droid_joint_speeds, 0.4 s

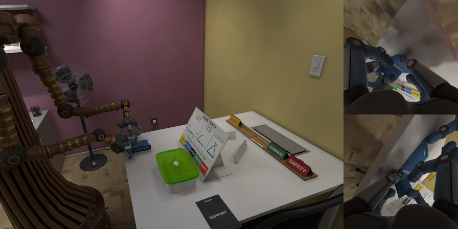R joints -16 -13 -9 100 -5 -42 24, 578 2 12, 65 27 -71, 74 -6 67, 11, tips 0 4 176, 34 0 132, 0 34 132, -34 0 132. L joints -2 4 8 88 35 -93 -91, 577 124 20, 3 -58 -81, -5 81 -58, 18, tips 0 3 180, 35 0 132, 0 -35 132, -34 0 132. Torso joints 452. Base. Camera 598 -1208 814, 20 88 -42, 97 -24 -5

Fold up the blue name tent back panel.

[0.00, 0.00, 0.00, 0.00, 0.00, 0.00, 0.00, 0.88, 0.000, -0.004, 0.002, 0.000, 0.000, 0.000, 0.000, 0.000, 0.000, 0.000, 0.000, 0.000, -0.01, 0.00, -0.01, 0.11, 0.01, -0.07, 0.08, 0.92, 0.000, 0.000, 0.000, 0.000, 0.000, 0.000, 0.000, 0.000, 0.000, 0.000, 0.000, 0.000, 0.000, 0.000, 0.000, 0.000]
